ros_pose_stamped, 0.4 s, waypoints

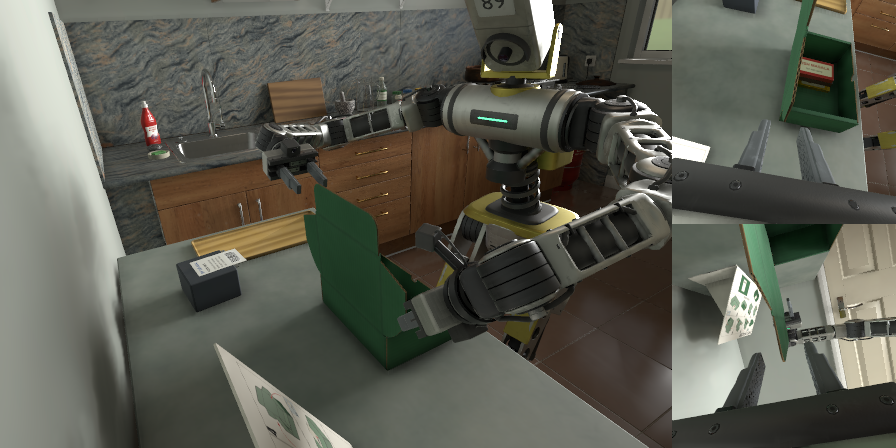R 520 -129 279, 12 96 -26, -99 13 0, 47. L 565 212 173, -10 -70 -71, -99 13 0, 32. Base. Camera 924 536 549, -52 -74 -42, -80 59 -6
right_pose: {position: {x: 0.5198, y: -0.1285, z: 0.2795}, orientation: {x: -0.523, y: 0.597, z: 0.403, w: 0.456}}
right_gripper: {position: 0.0470}
left_pose: {position: {x: 0.5654, y: 0.2122, z: 0.1735}, orientation: {x: 0.608, y: -0.696, z: 0.251, w: 0.288}}
left_gripper: {position: 0.0324}
base: {forward: 0.0000, left: 0.0000, turn_left: 0.000}

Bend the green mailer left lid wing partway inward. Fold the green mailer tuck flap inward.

right_pose: {position: {x: 0.5200, y: -0.1281, z: 0.2796}, orientation: {x: -0.525, y: 0.597, z: 0.400, w: 0.456}}
right_gripper: {position: 0.0410}
base: {forward: 0.0000, left: 0.0001, turn_left: 0.000}
